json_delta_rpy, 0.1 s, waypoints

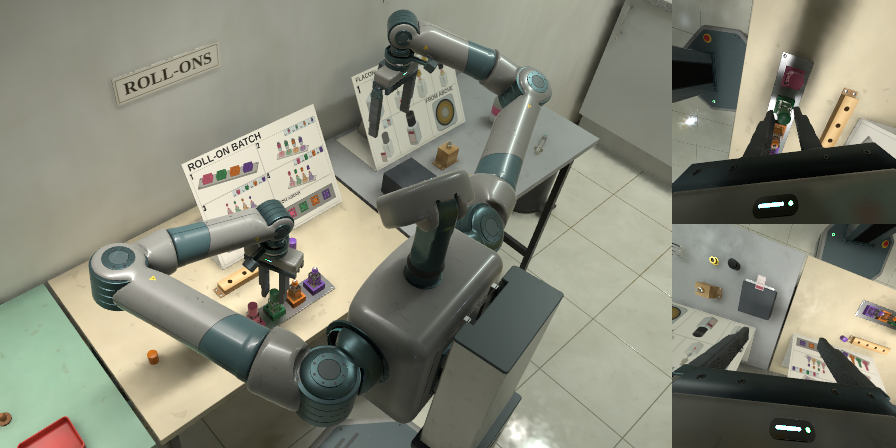R 454 -484 1117, 0 -1 -100, 0 100 -1, 128. L 413 -1 882, 0 0 -100, 96 26 0, 36. Base. Camera -239 694 2137, 40 -56 -72, -78 -63 6

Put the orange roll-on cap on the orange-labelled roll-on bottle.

{"right": {"position": {"x": -0.2, "y": -0.1, "z": 0.5}, "rotation": {"roll": 0.4, "pitch": 0.1, "yaw": -0.1}}, "left": {"position": {"x": 0.0, "y": 0.4, "z": 0.9}, "rotation": {"roll": -0.1, "pitch": -0.1, "yaw": 0.0}}, "base": {"forward": -0.3, "left": 0.3, "turn_left": 0.0}}
